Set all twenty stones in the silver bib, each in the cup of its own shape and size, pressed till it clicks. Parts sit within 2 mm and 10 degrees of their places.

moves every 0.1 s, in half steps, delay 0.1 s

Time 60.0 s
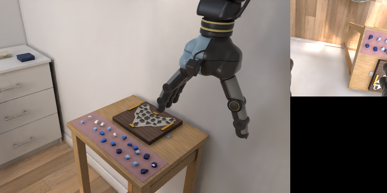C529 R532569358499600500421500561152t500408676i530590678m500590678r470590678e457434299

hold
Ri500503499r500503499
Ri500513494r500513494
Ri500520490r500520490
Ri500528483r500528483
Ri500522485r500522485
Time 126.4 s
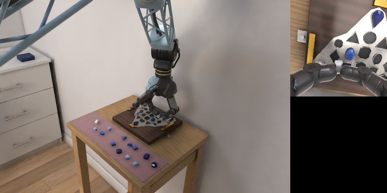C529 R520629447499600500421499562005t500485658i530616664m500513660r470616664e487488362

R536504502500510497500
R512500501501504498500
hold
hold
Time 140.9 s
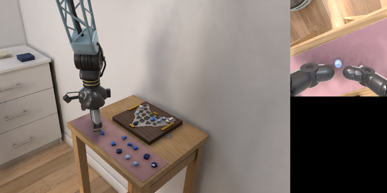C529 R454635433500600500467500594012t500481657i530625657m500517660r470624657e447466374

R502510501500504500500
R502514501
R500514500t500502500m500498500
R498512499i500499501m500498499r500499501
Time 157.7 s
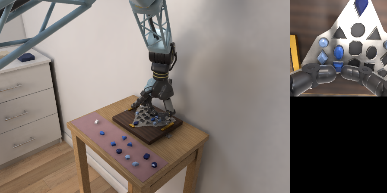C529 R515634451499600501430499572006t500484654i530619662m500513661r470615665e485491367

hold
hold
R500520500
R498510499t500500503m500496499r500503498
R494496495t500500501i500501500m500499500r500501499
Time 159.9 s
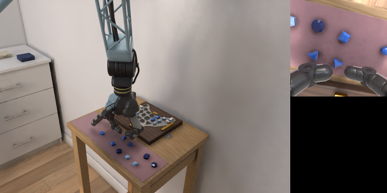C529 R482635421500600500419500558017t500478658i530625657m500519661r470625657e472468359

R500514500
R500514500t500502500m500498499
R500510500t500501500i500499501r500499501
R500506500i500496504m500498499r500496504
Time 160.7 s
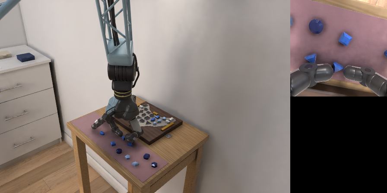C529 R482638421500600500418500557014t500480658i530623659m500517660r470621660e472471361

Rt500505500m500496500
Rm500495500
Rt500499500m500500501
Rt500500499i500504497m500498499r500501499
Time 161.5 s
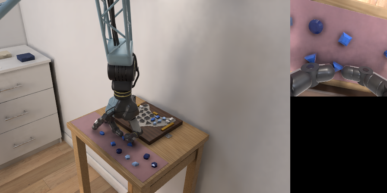C529 R482638421500600500418500557009t500482658i530621660m500514660r470618663e472471361

hold
R500500500i500496503
R500492500r500498502
R502480501500502500500i500498501r500497503
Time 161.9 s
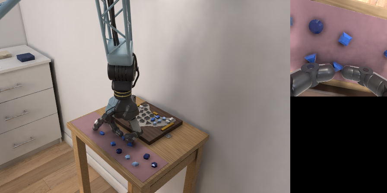C529 R482638421500600500418500557009t500482658i530617663m500514660r470620661e472471361

R512466511500512500500
R528458526500524500500r500501499
R550464543499542502500
R568478559500558500500
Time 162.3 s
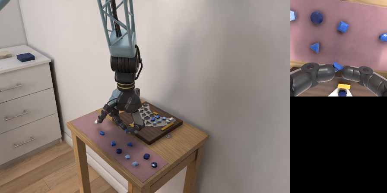C529 R488630426500600500430500571009t500482658i530615664m500514660r470616664e472468359

R578492566500566500500
R573498565500564500500
R555502549500550500500
R538504533501534498500
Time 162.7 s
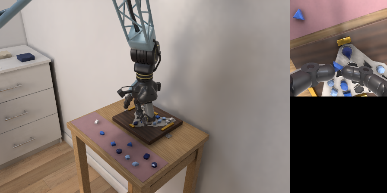C529 R503630439499600499468501595009t500482658i530615664m500515660r470616664e473476366

R517504518501516498500
R506504505501506498500
hold
hold
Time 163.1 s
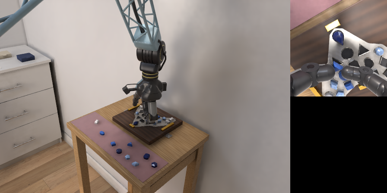C529 R505630441500600500476500597009t500482658i530615664m500515660r470616664e473478367

hold
R500504500500496500500
R500508497
R500510497
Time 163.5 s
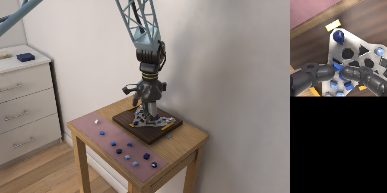C529 R505631441500600500474500596009t500482658i530615664m500515660r470616664e473478367

R500510500
R500508500
R500508500t500501499r500502498
Rt500501500m500499500r500501499
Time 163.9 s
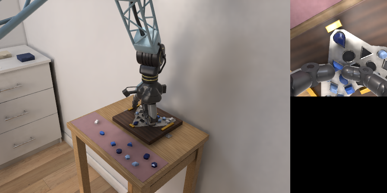C529 R505633441500600500474500596009t500482658i530616664m500514660r470616664e474479368

Rt500499500m500501500r500501500
R500502500
Rt500498500m500502500
Rr500501500
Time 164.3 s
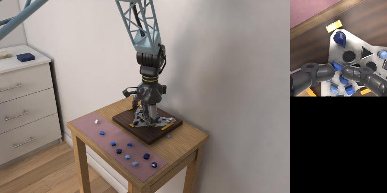C529 R505633441500600501474499596011t500481658i530616663m500515660r470616664e474480368

Rt500499500r500498502
Ri500499501r500499501
Rr500499500
Rr500501499
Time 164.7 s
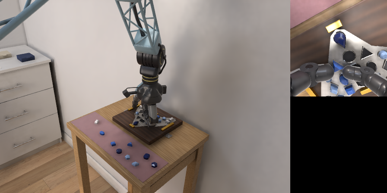C529 R505633441500600501474499596013t500480658i530616663m500516660r470615665e474480368

Ri500498501
hold
R500498500
R501496498t500502500i500508494m500498500r500512490
R502492497t500505500i500509493m500495500
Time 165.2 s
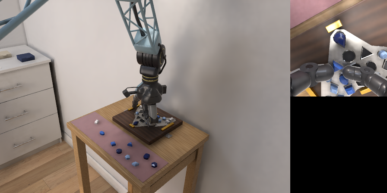C529 R505633441500600500474499596013t500480658i530616664m500516660r470613667e474479368

R502490497i500508494m500495500
Rt500505500m500499499
Rt500504500
R500504500t500504500
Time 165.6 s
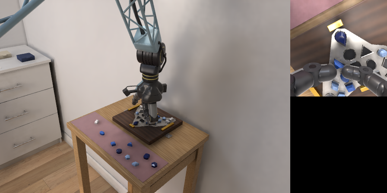C529 R505632441500600500474500596006t500485658i530625657m500515661r470623659e474478367

R500510500t500504500
R500516500t500504500
R500524500
R499530502t500498501i500499501m500498500r500501499
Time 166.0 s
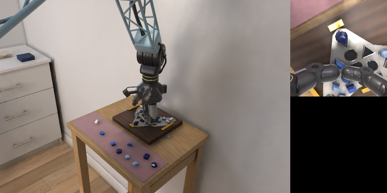C529 R506633441500600500474500596002t500490656i530625657m500515659r470623659e474479368

R499530502i500495504m500498500r500499500
R500530500t500497502i500494505r500498501
Ri500494505r500499501
Ri500495504
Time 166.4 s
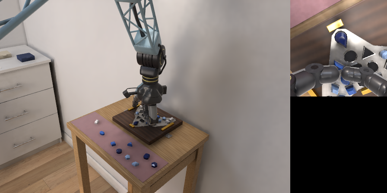C529 R506634441500600500474500596002t500489653i530620661m500514657r470617664e474480368

hold
hold
R498518499
R498510499r500499500
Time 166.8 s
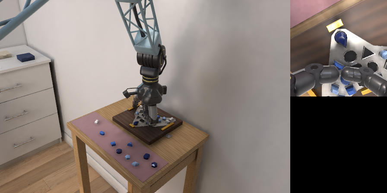C529 R506634441500600501474499596002t500489653i530619662m500514657r470620661e475480368

R500496497498498499500t500497504i500499501m500501503r500501499
R498486493498496499500t500493504i500503498m500504503r500504497
R491484478498482499500t500491503i500507494m500505502r500506495
R483488457500464500500t500492501
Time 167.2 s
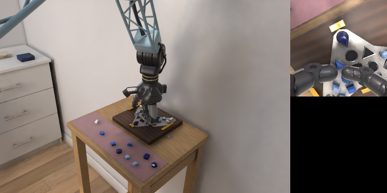C529 R505632440500600500471500596007t500485657i530620661m500516660r470623659e474479367

R469496422500438500500
R458500393500416500500
R450500374499402502500t500499500m500501500
R449502371497398500500
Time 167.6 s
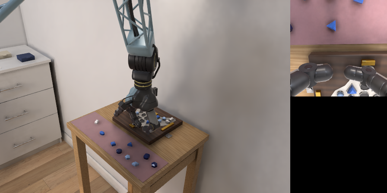C529 R498631422501600501428500569016t500479658i530625657m500519660r470625657e476470357

R454512382497404500500e523472430
R459520399499420502500
R473522432499448502500
R487516465499472502500
